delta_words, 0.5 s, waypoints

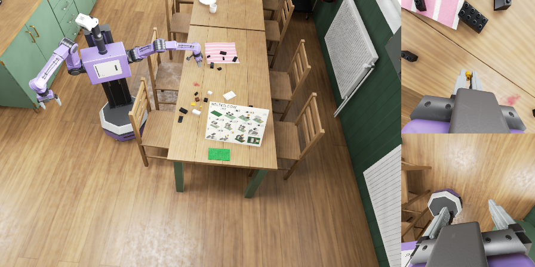R -994 1472 1176, 0 100 0, -94 0 -35, 94. L 53 1623 1799, 19 98 7, 32 0 -95, 14. Base. Camera 2431, 3 84 55, 100 -4 0

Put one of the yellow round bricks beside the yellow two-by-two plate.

R right 0 tipaway 0 L left 44 down 5 near 211 cw 7 close 14 B500500500
